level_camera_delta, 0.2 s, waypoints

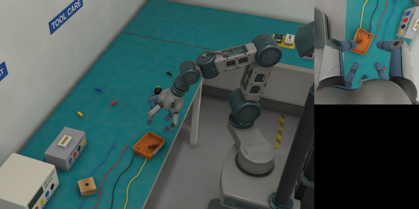R 10 1108 1185, -43 90 -3, -56 -24 79, 80, tips 0 -49 158, 49 0 158, 0 49 158, -49 0 158. Camera 1275, 0 65 76, 100 0 0

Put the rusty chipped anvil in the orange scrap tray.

R503496501500500499499t500500500i500500500m500500500r500500500
